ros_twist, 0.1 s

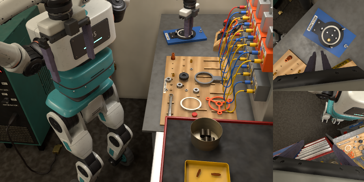R 330 -230 450, 0 0 -100, 0 100 0, 128. L 202 652 80, 0 1 -100, 4 100 1, 22. Base. Camera 944 -629 954, -51 55 -66, 77 63 -7

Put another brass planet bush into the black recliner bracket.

right_twist: {linear: {x: 0.000, y: 0.000, z: 0.000}, angular: {x: 0.00, y: 0.00, z: 0.00}}
right_gripper: {position: 0.128}
left_twist: {linear: {x: 0.134, y: -0.181, z: -0.004}, angular: {x: 0.00, y: 0.00, z: 0.00}}
left_gripper: {position: 0.022}
cmd_vel: {linear: {x: 0.000, y: 0.000}, angular: {z: 0.00}}
